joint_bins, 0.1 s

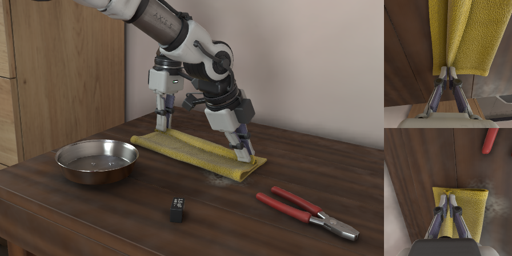R joints 87 -20 29 -3 -29 75, 783 15 34, 47 14 -87, -68 -58 -45, 4. L joints 103 -3 62 2 -44 -51, 658 223 29, -4 -2 -100, -80 -60 4, 3. Torso joints 330. Camera 475 -658 328, 26 91 -32, 96 -26 5

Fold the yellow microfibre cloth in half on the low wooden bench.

127 128 127 128 127 128 44 128 128 128 128 128 128 44 128
